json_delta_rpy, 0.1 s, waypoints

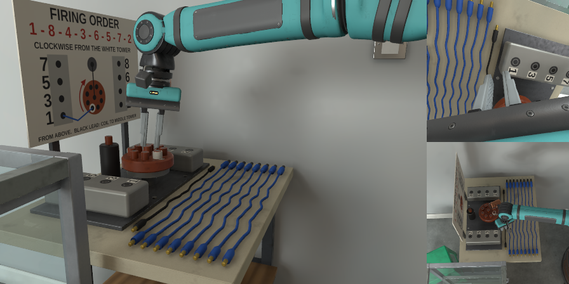R 748 -351 972, 11 6 -99, 98 17 11, 17. Camera 571 387 1142, 5 -97 -22, -100 -5 0

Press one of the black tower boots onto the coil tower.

{"arm": {"position": {"x": 1.9, "y": 33.0, "z": -67.4}, "rotation": {"roll": 12.2, "pitch": 2.1, "yaw": -15.6}}}
